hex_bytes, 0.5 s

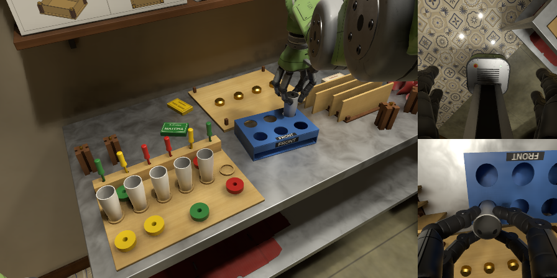R 209 444 713, 0 100 0, -95 0 -32, 14, tips 19 -15 145, 18 15 145, -18 15 145, -18 -16 145. L -199 335 69, 0 100 0, 39 0 92, 126, tips 18 74 147, 18 -74 147, -18 -74 147, -18 74 147. Base. Camera 554, -4 63 77, 100 6 0

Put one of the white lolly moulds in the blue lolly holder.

7FD806938800800800DE280173585A80092888180092588C8006C2898800800800800800800000800800800800800800800800800800800800800800800
